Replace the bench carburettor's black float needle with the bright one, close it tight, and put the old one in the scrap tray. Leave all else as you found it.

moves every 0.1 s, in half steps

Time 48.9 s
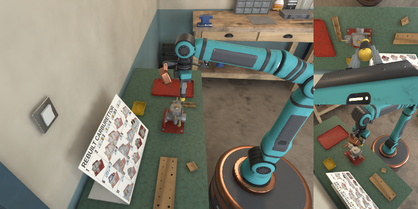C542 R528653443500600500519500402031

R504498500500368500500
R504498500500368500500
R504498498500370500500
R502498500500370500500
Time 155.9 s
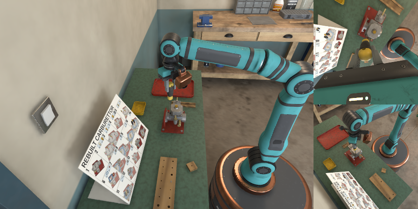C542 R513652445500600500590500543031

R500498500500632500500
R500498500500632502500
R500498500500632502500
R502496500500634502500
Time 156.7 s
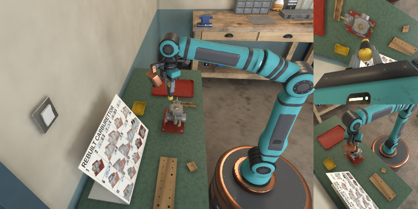C542 R512652445500600500539500408031

R502496502500634502500
R504496502500630500500
R504498502500612500500
R502498502500588500500
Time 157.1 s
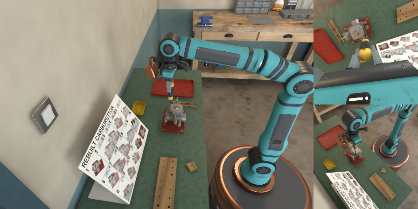C542 R513652446500600500466499406031

R502502502502554500500
R502504500
R502506500
hold
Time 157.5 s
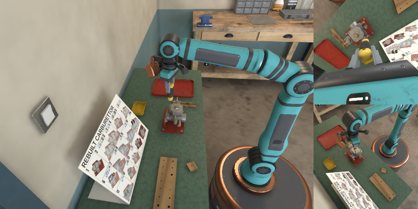C542 R513653446500600500451500413031

hold
hold
R502498500500456500500
R502498498500410500500
R502498498500374500500
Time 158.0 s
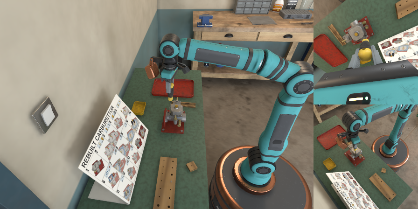C542 R513653446500600500470500404031

R502498498500366500500
R504498498498366500500
R504498498498366500500
R504498498500366500500
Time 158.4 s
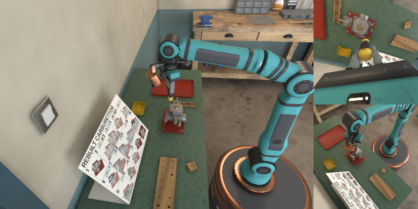C542 R513653445500600500549500413031

R504498498500364500500
R504498500500364500500
R504498500498364500500
R504498500500366500500
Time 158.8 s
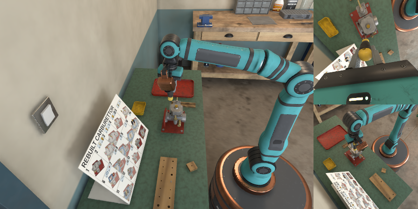C542 R513653445500600500597500476031

R504498500500366500500
R504498500500366500500
R504498502500364500500
R504498502500366500500
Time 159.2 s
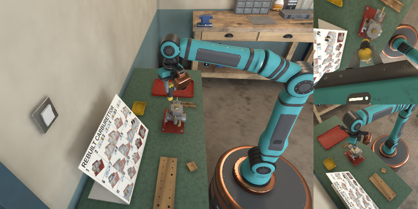C542 R513653445500600500589500545031

R504496502500394500500
R504490500500438500500
R502488500500500500500
R502488498500556502500
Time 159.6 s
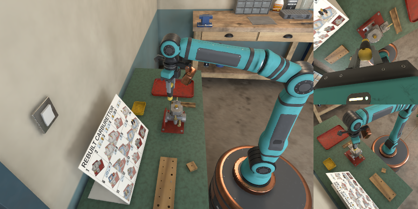C542 R514652445500600500552500586031

R502494498500598500500
R500496498500620500500
R500498500500630500500
R500498500500632502500
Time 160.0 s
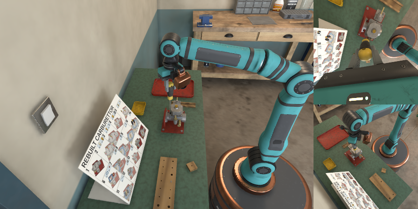C542 R513652445500600500593499537031

R500498500500634502500
R500496500500634502500
R500496500500634500500
R500496502500634500500
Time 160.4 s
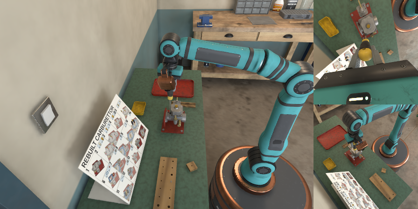C542 R513652445500600500591500458031

R502498502500632502500
R502498502500632502500
R502498502500632502500
R502496502500634500500
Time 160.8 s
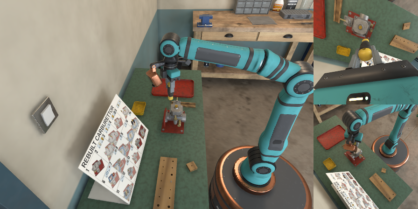C542 R513652445500600500533500406031

R502496504500634500500
R502498502500624500500
R502498502500604500500
R502500502500576500500
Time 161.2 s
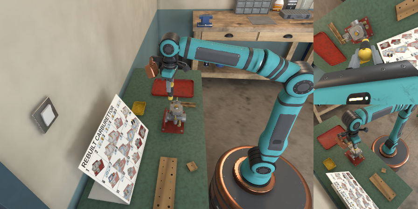C542 R513652446500600500459500409031

R502502502500542500500
R504506500
hold
hold
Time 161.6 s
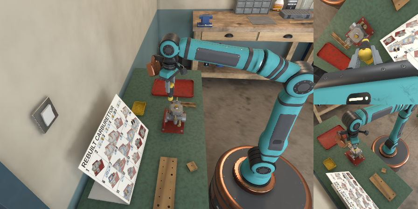C542 R513653446500600500443500418031

R502496500500500500500
hold
hold
R502498500500456500500
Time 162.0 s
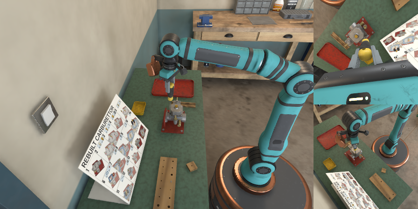C542 R513653446500600500443500418031

R502498498500410500500
R502500498500374500500
R502498498500366500500
R502498498500366500500
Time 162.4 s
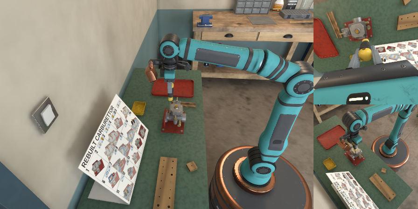C542 R513653445500600500491500400031

R504498498500366500500
R504498498500366500500
R504498500498364500500
R504498500500364500500
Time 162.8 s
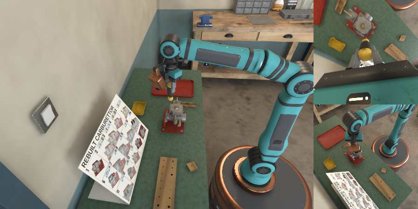C542 R513653445500600500574500432031

R504498500500364500500
R504498500500366500500
R504498500500366500500
R504498502500366500500
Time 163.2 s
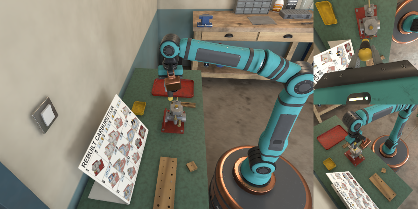C542 R513653445500600500600500507031

R506498499500364500500
R504498502500364500500
R504494500500392500500
R502490500500438500500
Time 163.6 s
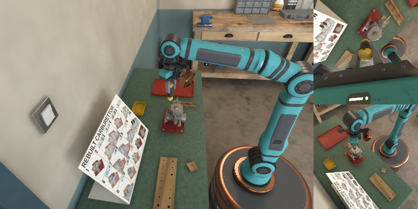C542 R514653445500600500565500576031

R502488500500502500500
R502490500500558500500
R502494500500598500500
R500496498500620500500
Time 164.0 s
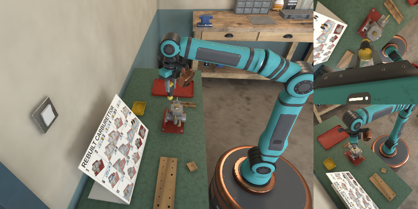C542 R513652445501600500578500562031

R500496498500630502500
R500498498500632502500
R500498500500634502500
R500498500500632500500
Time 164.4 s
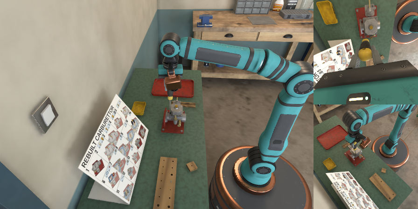C542 R513652445500600500599500488031

R500496502500634500500
R500496502500634500500
R502496502500634502500
R502498502500632502500
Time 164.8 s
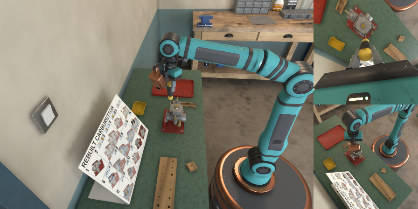C542 R513652445500600500560500420031

R502498502500632502500
R502498504500634500500
R502498504500634500500
R502498502500624500500
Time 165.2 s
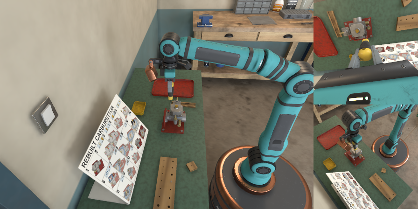C542 R513652446500600500484500401031

R504496502502604500500
R504498500502574500500
R504502500500542500500
R502506500
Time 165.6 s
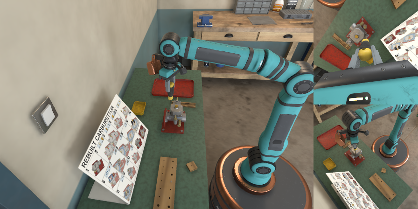C542 R513652446500600500437500422031

hold
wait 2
R502496500
R502492500
R502496500
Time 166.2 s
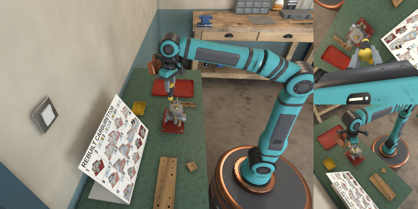C542 R513653446500600500436500423031

R502500500
R502504500
hold
hold
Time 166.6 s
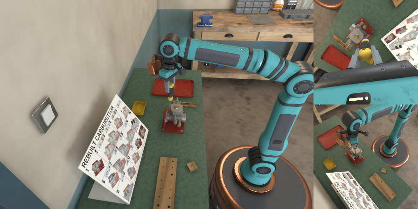C542 R513653446500600500436500423031

hold
R502498500500458500500
R502498500500414500500
R502498498500378500500
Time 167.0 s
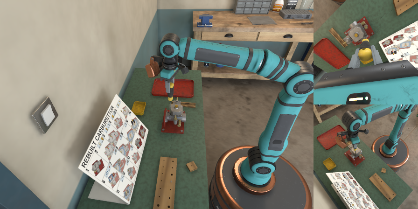C542 R513653446500600500462500408031

R502498498500370500500
R502498498500370500500
R504498498500370500500
R504498498500370500500
